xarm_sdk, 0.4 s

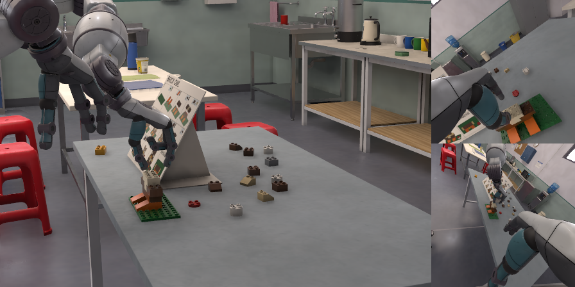R 385 -539 295, 1 0 -100, 66 75 0, 119, tips 21 -14 152, 30 130 154, 6 130 155. L 617 -113 118, 4 0 -100, -100 -1 -4, 21, tips 21 -29 153, 22 -87 155, 8 -54 92. Base. Camera 297 -1826 554, 26 94 -22, 96 -27 -2
right.set_servo_cartesian([385.3, -539.3, 295.0, 179.7, 0.3, 138.4])
right.set_gripper_position(850)
right.move_thumb(21.3, -13.6, 151.9)
right.move_index(29.9, 129.6, 153.6)
right.move_middle(5.8, 130.3, 154.5)
left.set_servo_cartesian([616.8, -113.3, 117.9, -177.5, -0.1, -89.2])
left.set_gripper_position(150)
left.move_thumb(21.4, -29.3, 152.8)
left.move_index(22.2, -87.4, 154.9)
left.move_middle(8.5, -54.2, 92.3)
base.move(0.0, 0.0, 0.0)

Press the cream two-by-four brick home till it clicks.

right.set_servo_cartesian([385.6, -539.2, 294.7, 179.8, 0.3, 138.4])
right.move_thumb(21.2, -13.5, 151.9)
right.move_index(30.0, 129.5, 153.6)
right.move_middle(5.7, 130.2, 154.5)
left.set_servo_cartesian([630.5, -112.8, 106.3, -176.0, 0.2, -89.2])
left.move_thumb(21.6, -29.1, 152.9)
left.move_index(22.3, -87.0, 154.9)
left.move_middle(8.0, -54.7, 93.1)
